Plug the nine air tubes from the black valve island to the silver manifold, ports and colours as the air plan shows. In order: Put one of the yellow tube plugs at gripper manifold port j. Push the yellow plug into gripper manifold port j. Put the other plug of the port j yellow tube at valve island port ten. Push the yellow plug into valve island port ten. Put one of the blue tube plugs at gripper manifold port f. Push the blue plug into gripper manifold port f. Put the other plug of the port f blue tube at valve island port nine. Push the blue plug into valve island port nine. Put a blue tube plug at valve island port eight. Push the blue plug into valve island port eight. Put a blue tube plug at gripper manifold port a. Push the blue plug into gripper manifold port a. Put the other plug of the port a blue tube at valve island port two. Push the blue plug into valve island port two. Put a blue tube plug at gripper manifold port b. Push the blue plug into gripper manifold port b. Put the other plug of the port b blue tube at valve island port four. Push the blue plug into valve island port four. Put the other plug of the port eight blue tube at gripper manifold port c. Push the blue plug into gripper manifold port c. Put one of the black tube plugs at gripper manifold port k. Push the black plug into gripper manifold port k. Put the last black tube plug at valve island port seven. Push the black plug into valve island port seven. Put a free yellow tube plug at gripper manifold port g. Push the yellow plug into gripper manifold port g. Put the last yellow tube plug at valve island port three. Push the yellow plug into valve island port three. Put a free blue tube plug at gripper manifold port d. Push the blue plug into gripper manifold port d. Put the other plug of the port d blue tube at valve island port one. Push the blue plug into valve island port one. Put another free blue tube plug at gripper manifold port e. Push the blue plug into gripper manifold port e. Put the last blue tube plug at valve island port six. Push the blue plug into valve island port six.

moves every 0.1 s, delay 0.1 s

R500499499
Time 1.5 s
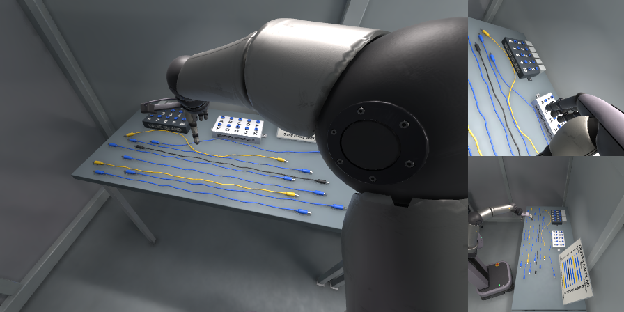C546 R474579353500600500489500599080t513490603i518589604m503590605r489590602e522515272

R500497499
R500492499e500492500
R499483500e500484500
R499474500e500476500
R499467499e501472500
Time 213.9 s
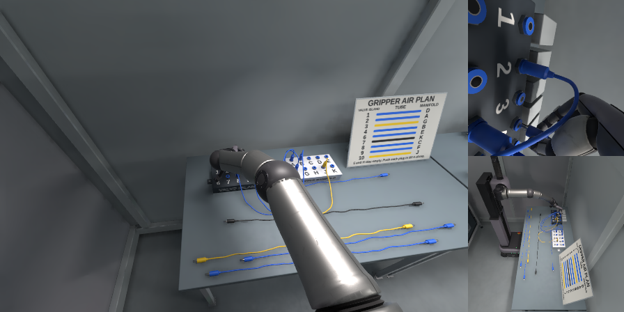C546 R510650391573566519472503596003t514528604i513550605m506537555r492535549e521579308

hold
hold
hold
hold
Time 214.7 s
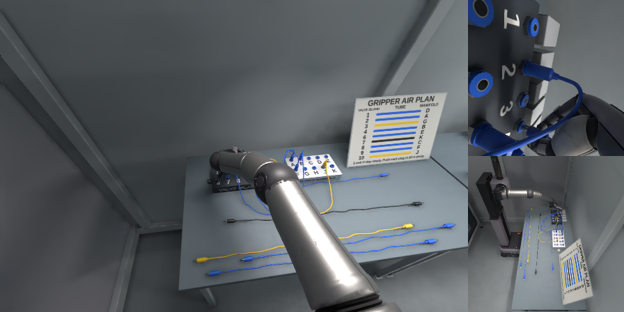C546 R510651391573566519472503596003t514528604i513550605m506537555r492535549e520580308

R499506499t500512496i502487495r500501498
R499506499t501514495i502485494
Rt502516494i503483493
R500505499t503518493i504481492
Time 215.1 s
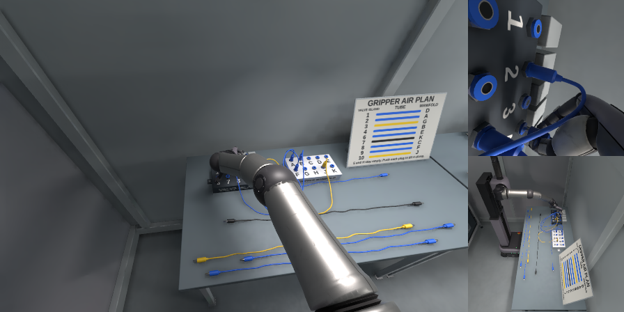C546 R510652391573566519472503596002t512529604i513550605m506537553r492536547e520581308

Rt503520492i504479491
Rt503521491i504478490
hold
hold
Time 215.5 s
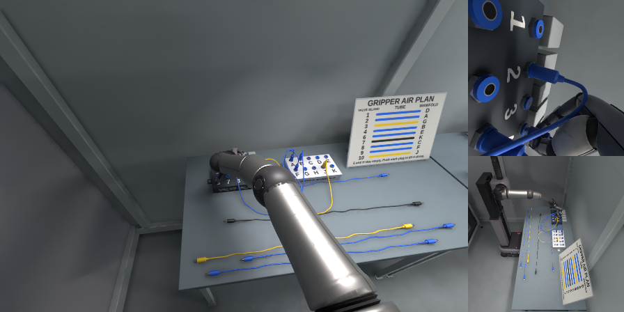C546 R510653392573565520472502596001t512529604i513550605m506537553r492536547e520582308

R500501499t503519493i503480491r500500501
R500500499499500501500t502509497i501489496m500500503r500499504
R501497499497500507500t501498500i499501499m500500505r500498506
R503494499496500514500t501495501i499505500m499499509r500499506
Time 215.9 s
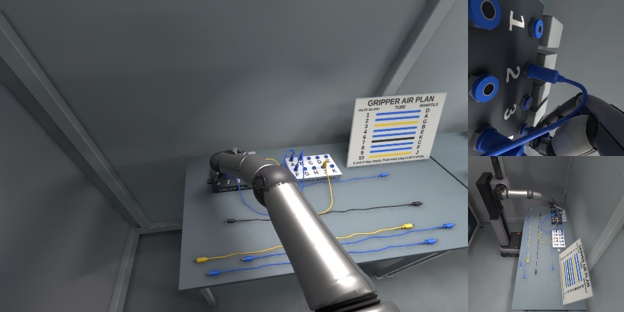C546 R510652391572567519472503596002t512529604i513551605m506537556r492535550e520581308

R504492500495500520500t500494501r500499505
R504489501495500523500i499504500
R503489501494501524500t500498500i500501500
R503488501494501524500
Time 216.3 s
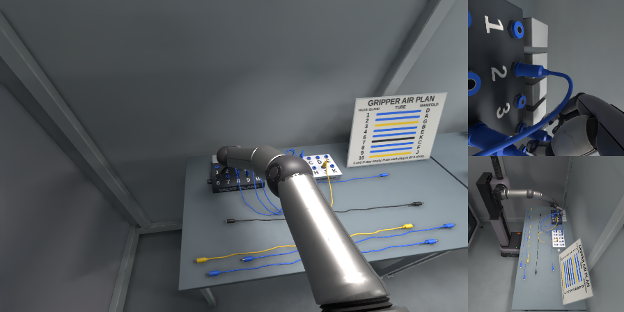C546 R510651391559579516471502596010t512523605i513555605m505536562r492534555e526576309

R504489500494501524500i500499500
R504489500495500524500
R504490500495500525500
R504490501495500524500
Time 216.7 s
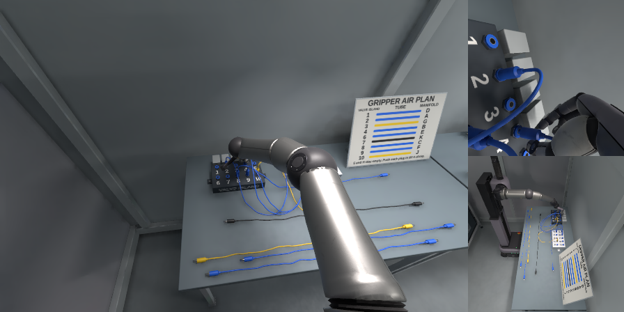C546 R511649391537592510472501596009t513524604i513555605m505536562r492534555e536571310

R503493500496500518500
R501495500
hold
hold
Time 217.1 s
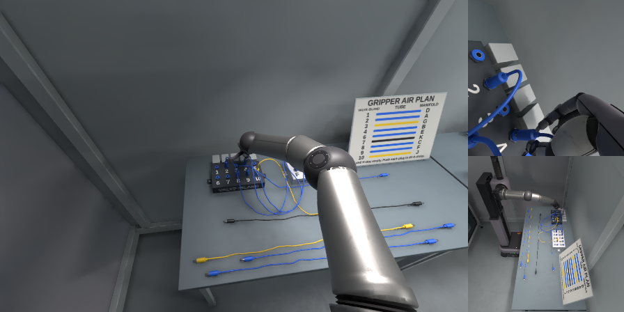C546 R511647392520598506472500596009t513524604i513555605m505536562r492534555e544570309

hold
hold
Rt500504500i500496500
Rt500505500
Rt500505500i500495500
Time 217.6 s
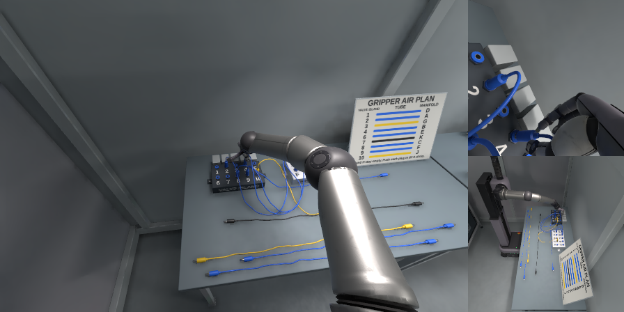C546 R511647392519598506472500596007t513525605i513553605m505536562r492534555e545570309

Rt500505500i501495500
Rt500503499i500496499
Rt500502500i500498500
Rt500504499i500496499m500500499
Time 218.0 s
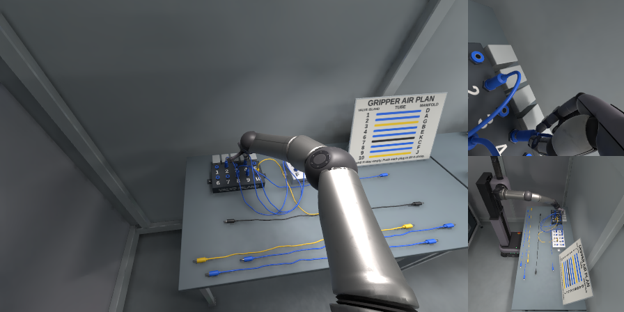C546 R511647392519598506472500596000t513530604i513548605m505536562r492534555e545570309

Rt500508497i501492497m500500498r500500498
R499500498t501513495i502488495m500500497
R499501498t501512496i502489496r500500497
R499503498m500500497
R499509498r500500498
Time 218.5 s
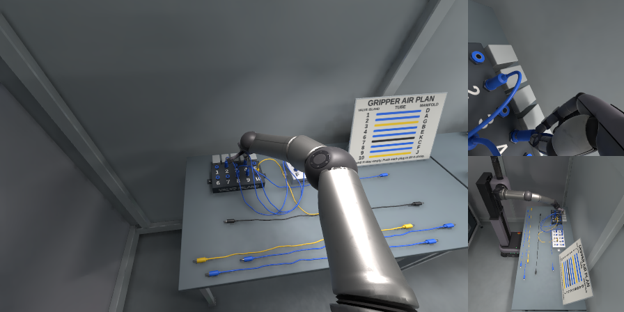C546 R511647392519598506472500596000t513532604i514546605m505537559r492534552e545571309

R500516499m500500497r500500498
R500519499r500500498
R501519499t502509497i502491497m500500497r500500498
R501519498t502505498i501495498r500500498
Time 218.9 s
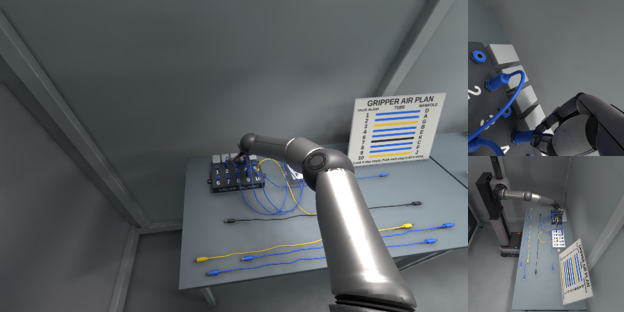C546 R511649393519598507472499596000t511532604i514546605m505537557r492534550e544572311

Rr500501498
R501510499
R501506499r500501500
Rm500500501r500500501
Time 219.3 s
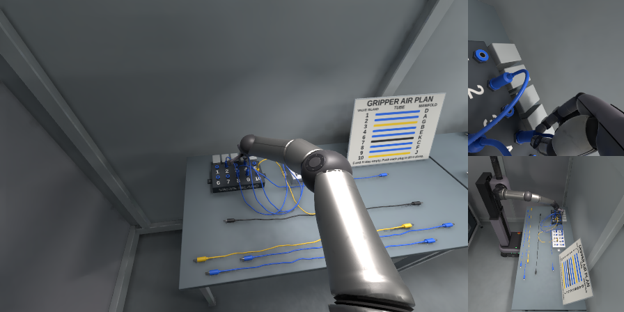C546 R511650393519598507472498596000t511531603i514546604m505537555r492535548e544573311

R501505499r500500502
hold
Rt502507499
R501506499
hold
R501506499m500500501
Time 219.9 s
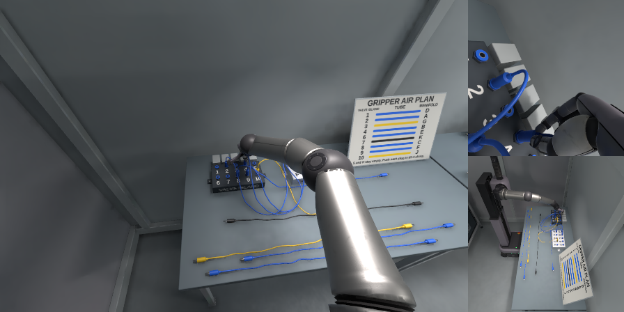C546 R511649392519598507472499596000t512531604i514546604m505537556r492535550e544572310

R501503499t501503499i500498500m500500502r500499501
R501499499t501497500i499505501m500499503r500499504
R499490499t501492500i499509500m500498504r500499505
R497479498t501492500i499509500m500499503
R493462497500501499500i499508500m500500502
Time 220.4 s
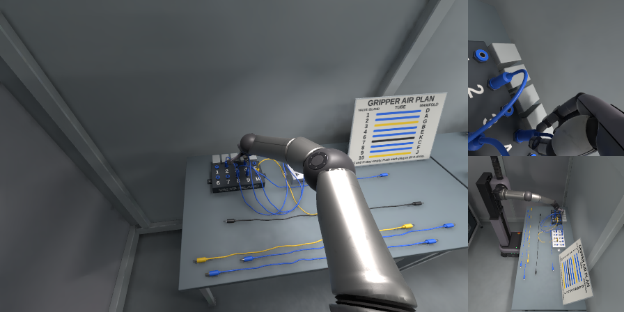C546 R511648391519598506472500596004t512527604i513551605m505535560r492534554e544572309

R491451494500502498500i499503500m500501501
R497449483501503497500m500501501
R506454471501503496500i500499500m500501501
R519467457501504496500
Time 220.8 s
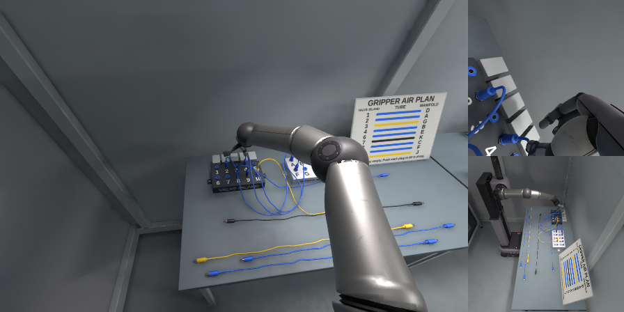C546 R509635389521598506473500596010t513523604i512556605m505536561r492534555e546563308

R528480447501504496500
R533490443500504496500e541467476
R533495443500504496500e540474476
R530497448
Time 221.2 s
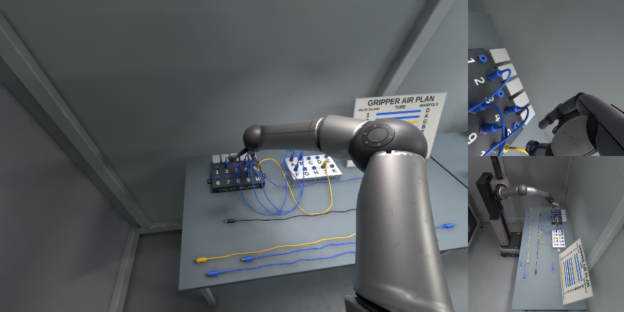C546 R517628375525597506477500597011t513523604i513556605m505536562r492534555e555550303

R525497455500503497500
R517498469
R509499482
hold
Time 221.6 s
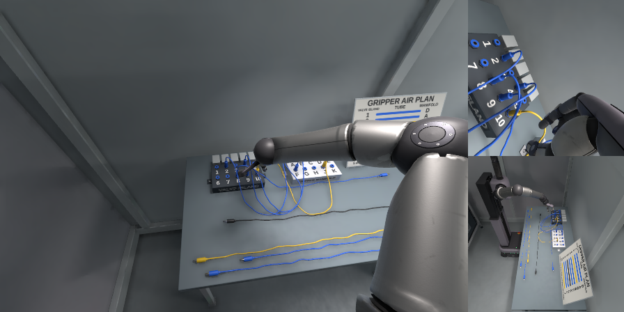C546 R525628362528596506480500598011t513523604i513556605m505536562r492534555e565544296

R500500497
hold
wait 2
B500496500
B499488500
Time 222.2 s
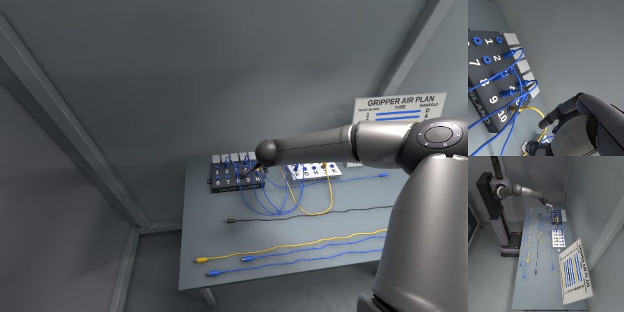C546 R526628361528596506480500598011t513523604i513556605m505536562r492534555e567544295

B498478500
B497469500
B496461500
B496453500
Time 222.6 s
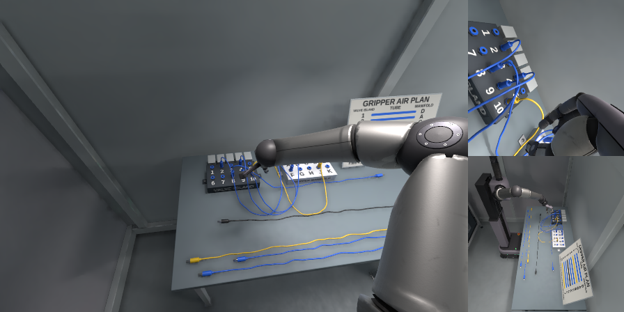C546 R526628361529596505480500598011t513523604i513556605m505536562r492534555e568544295

B496446500
B495441501
B494436501
B494431500
